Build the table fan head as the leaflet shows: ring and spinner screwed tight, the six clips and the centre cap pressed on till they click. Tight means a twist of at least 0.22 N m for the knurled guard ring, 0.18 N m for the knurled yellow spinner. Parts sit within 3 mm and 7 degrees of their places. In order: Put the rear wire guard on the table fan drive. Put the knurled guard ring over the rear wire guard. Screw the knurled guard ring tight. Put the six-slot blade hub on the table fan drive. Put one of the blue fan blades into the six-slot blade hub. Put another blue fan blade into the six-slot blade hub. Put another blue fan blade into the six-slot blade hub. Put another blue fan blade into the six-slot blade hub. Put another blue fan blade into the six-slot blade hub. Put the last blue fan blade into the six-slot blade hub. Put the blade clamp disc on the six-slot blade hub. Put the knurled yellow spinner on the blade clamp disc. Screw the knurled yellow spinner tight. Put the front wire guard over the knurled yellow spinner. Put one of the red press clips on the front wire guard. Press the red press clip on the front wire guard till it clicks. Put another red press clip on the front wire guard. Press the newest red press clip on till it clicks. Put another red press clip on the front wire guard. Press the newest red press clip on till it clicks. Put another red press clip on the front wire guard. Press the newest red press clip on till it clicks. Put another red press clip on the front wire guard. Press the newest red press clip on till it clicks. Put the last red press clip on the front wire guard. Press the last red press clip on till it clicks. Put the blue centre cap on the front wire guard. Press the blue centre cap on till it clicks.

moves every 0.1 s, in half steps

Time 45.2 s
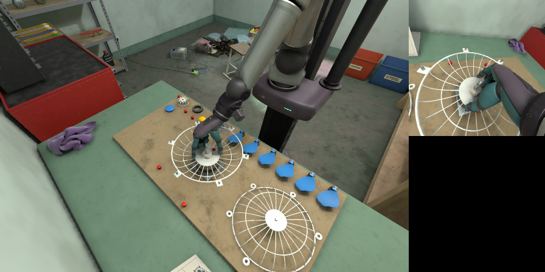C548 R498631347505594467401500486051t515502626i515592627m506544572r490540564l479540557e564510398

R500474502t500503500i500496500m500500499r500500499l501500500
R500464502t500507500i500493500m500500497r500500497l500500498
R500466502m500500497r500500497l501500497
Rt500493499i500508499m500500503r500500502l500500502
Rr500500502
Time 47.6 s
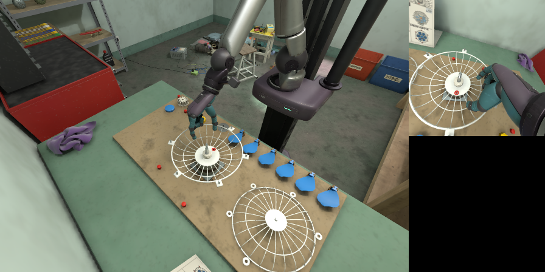C548 R496619363515596474413501452044t515506624i515587626m506543574r490540566l479539559e554508437

R491482546502462502500e470530606
R491482556502450502500e464544623
R489480564502440502500e460558633
R489482570502434502500e460570633
R489484570502432504500e460576619
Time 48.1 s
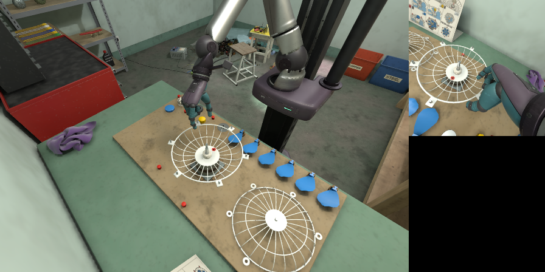C548 R494615375521596483437501422044t515506624i515587626m506543574r490540566l479539559e547517461

R491490570502430504500e460578601
R491494568500430504500e461576583
R491498566502430504500e461574567
R491498564500432504500e461570551
R493500564502432506500e461566539
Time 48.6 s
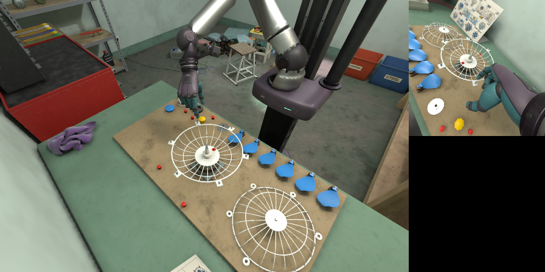C548 R492614388523597494477500403044t515506624i515587626m506543574r490540566l479539559e539532478

R495504562500432504500
R495508560500430504500
R495514558500430504500
R495518556500430506500
R495524554500430506500
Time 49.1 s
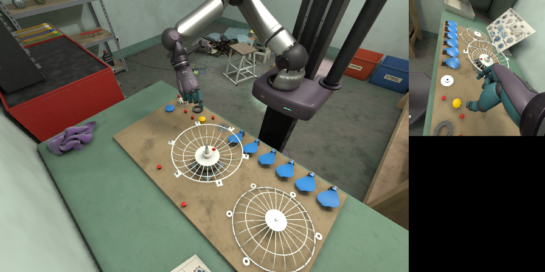C548 R490616402519598505531499405044t515506624i515587626m506543574r490540566l479539559e531544483

R495528554500430506500
R497536554500432504500
R497542554498432504500
R497550554498432504500
R497556554498430504500
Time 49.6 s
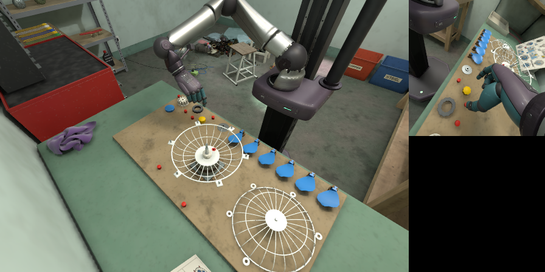C548 R489625414511599511573500431044t515506624i515587626m506543574r490540566l479539559e524554483

R497562554498432504500e468548493
R497566556498436502500e474548498
R495564556496442502500e480546502
R495560552498450502500e486538504
R497550544498464502500e490530504
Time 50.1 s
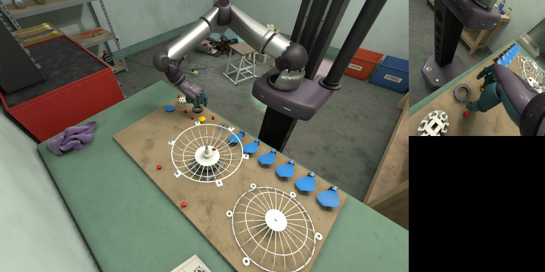C548 R487638425504599511595500468044t515506624i515587626m506543574r490540566l479539559e519563483

R499540534500478500500
R500526524500490500500
hold
hold
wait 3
R504498498
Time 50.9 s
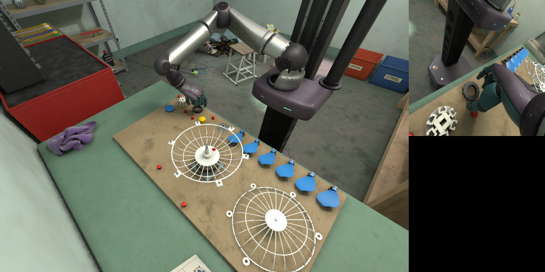C548 R487643429504599512597500474044t515506624i515587626m506543574r490540566l479539559e518566483

R504498496
hold
hold
hold
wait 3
R504512500
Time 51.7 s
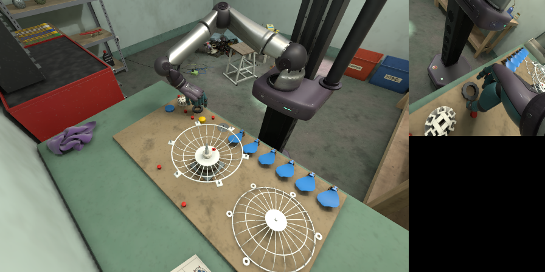C548 R487643428504599512597500474044t515506624i515587626m506543574r490540566l479539559e518566483

R504524500
R504532500
R504530500
R504522500500500502500
hold
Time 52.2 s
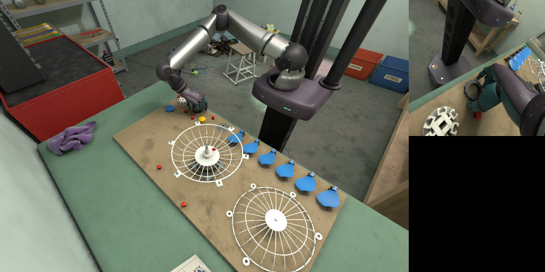C548 R487648429503599512597500474044t515506624i515587626m506543574r490540566l479539559e517568483

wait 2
R502498500
hold
Rt500505500i500496500
hold
Rt500505500i500496500
Rt500504500i500496500
Rt500503500i500495500
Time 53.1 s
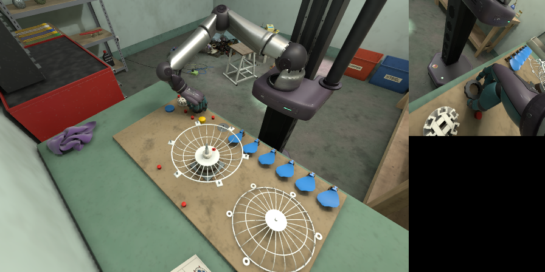C548 R487648429503599512597500474036t515512624i515583626m506543574r490540566l479539559e517568483

Rt500503500i500495500
Rt500503500i500495500
Rt500504500i500495500
Rt500504500i500498500
Rt500505499i500494499r500500499
Rt501511498i501488498m500500497r500500497l500500497
Rt502517497i502482496
